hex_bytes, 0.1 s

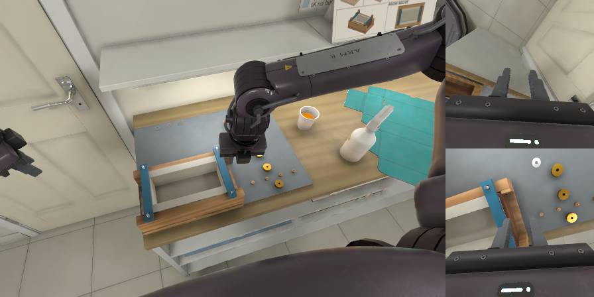R 44 520 340, -4 98 18, 100 3 8, 30. L -475 461 281, -4 99 16, -72 -14 68, 32. Base. Head -16 54. Camera 661, 0 81 59, 100 0 0

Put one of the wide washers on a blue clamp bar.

8C786489E7ED7C58CDBA87FC7FF7FF800800800B66800800800800800
